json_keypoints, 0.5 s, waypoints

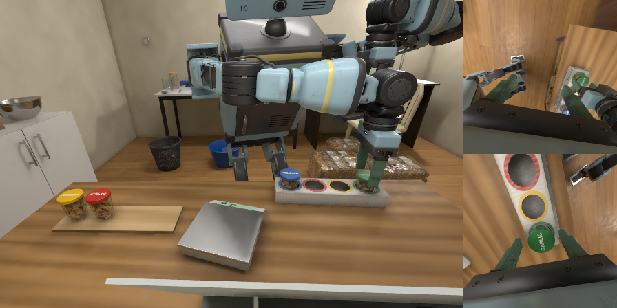R 504 116 80, -1 0 -100, -94 34 1, 74. L 333 218 240, 0 -1 -100, 94 -33 0, 92. Base. Camera 912 -284 377, -89 13 -44, 17 98 -5
{"right": {"points": [504.9, 115.6, 200.3, 548.5, 99.6, 80.1, 460.1, 131.9, 80.5]}, "left": {"points": [333.2, 219.3, 360.2, 385.8, 200.0, 240.2, 279.9, 236.8, 240.2]}, "base": [0.0, 0.0, 0.000]}

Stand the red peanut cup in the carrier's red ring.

{"right": {"points": [483.8, -78.8, 225.3, 527.8, -93.6, 105.1, 438.4, -64.5, 105.6]}, "left": {"points": [332.8, 218.8, 360.6, 385.4, 199.6, 240.6, 279.6, 236.4, 240.5]}}
